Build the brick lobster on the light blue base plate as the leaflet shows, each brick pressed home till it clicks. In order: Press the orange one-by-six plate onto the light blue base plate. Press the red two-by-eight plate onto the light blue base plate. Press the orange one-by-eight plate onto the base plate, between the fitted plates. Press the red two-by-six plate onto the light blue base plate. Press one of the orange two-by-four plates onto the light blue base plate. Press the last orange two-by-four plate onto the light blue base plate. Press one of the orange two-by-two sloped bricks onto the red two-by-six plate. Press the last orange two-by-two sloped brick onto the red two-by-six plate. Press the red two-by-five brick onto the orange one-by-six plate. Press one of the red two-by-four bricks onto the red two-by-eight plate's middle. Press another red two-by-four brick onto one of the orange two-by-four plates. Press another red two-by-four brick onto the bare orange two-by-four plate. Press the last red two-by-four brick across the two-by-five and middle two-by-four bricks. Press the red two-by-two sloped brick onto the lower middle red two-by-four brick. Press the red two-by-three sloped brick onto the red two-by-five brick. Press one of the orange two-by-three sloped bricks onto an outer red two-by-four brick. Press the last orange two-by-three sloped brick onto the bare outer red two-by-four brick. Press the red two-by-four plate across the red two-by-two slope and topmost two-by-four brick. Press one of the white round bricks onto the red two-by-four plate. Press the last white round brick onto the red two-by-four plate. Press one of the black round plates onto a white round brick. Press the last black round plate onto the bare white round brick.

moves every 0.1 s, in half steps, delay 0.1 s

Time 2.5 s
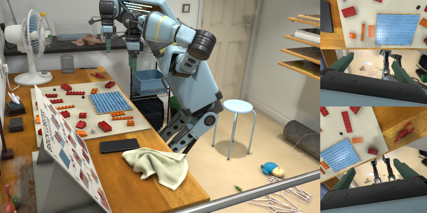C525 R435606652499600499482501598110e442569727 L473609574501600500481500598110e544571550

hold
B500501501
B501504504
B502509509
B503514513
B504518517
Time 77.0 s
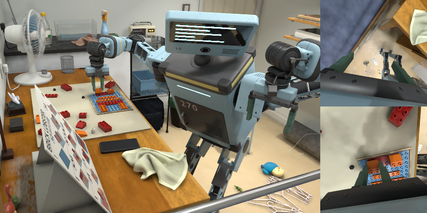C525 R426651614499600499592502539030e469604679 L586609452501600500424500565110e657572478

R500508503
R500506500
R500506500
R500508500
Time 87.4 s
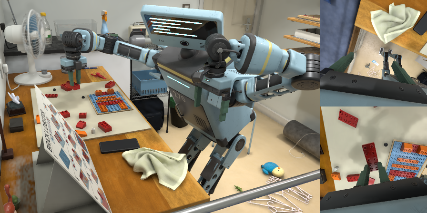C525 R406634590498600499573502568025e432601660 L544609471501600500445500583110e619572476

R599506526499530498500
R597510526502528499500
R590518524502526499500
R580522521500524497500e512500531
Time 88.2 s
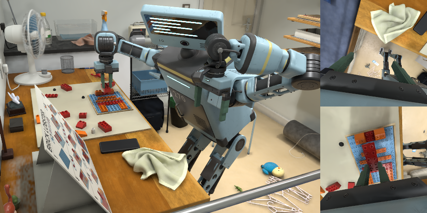C525 R441641599499600499592501539025e437603674 L544609471501600500445500583110e619572476

R500512500
R500504500
hold
hold
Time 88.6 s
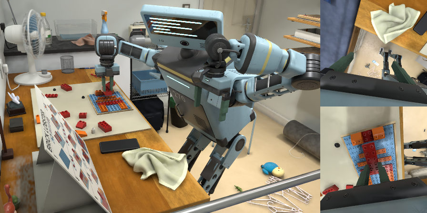C525 R441645599499600499592501539025e437605675 L544609471501600500445500583110e619572476

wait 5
R500500497
hold
hold
hold
R500504500
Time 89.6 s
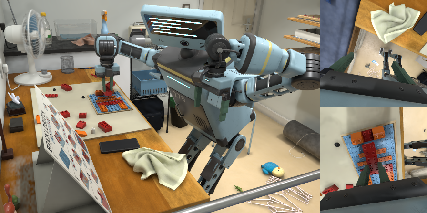C525 R441645599499600499592501539025e436605674 L544609471501600500445500583110e619572476

R501510502
R501514502
R500514500
R498514501
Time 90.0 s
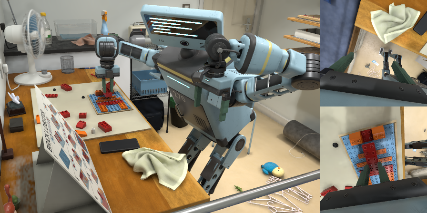C525 R441647599499600499592501539025e437606675 L544609471501600500445500583110e619572476

R500512503
R500510503
R500508500
R499508498
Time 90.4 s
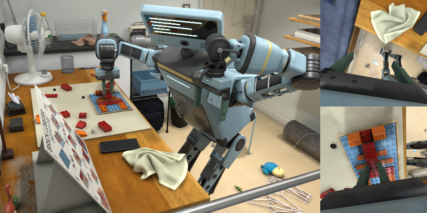C525 R441649599499600499592501539025e437607675 L544609471501600500445500583110e619572476

R500508500
R500512500
R500518500
R500526500502500499500
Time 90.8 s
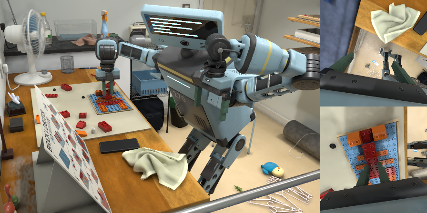C525 R441650599499600499592502539025e437607675 L544609471501600500445500583110e619572476

R500532500
R501532502
R501530502
R501520502
R500510500
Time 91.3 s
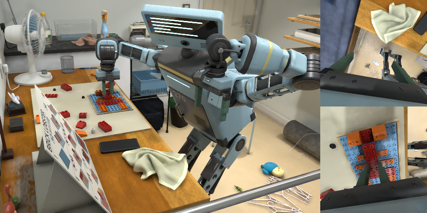C525 R441650599498600499592502539025e437608675 L544610471501600500445500583110e619572476

R500508500
hold
hold
R500500500
R500490500
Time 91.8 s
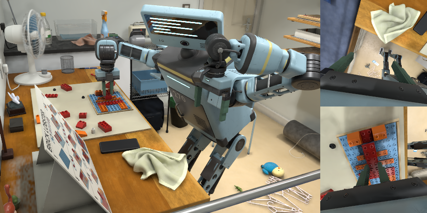C525 R441650599499600499592501539025e436608675 L544609471501600500445500583110e619572476

R500468500
R500454500e502476496
R502470499
R502496499
